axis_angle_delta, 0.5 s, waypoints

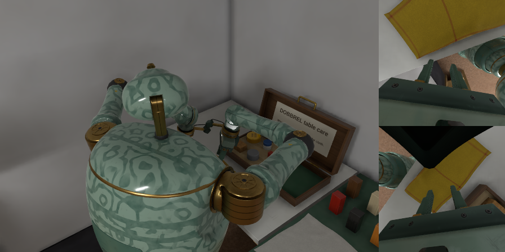R 461 50 68, -15 28 -95, 86 51 2, 42. L 387 173 68, -2 10 -99, -86 -52 -3, 42. Base. Camera -436 -487 923, 66 50 -56, 56 -82 -7

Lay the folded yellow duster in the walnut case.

right position: 2.3 2.0 -0.1; rotation: -0.13 -0.07 0.99 20.0; gripper: 4.5
left position: 0.4 -2.9 -0.1; rotation: -0.28 -0.18 0.94 20.9; gripper: 4.5
base: 0.0 0.0 0.0
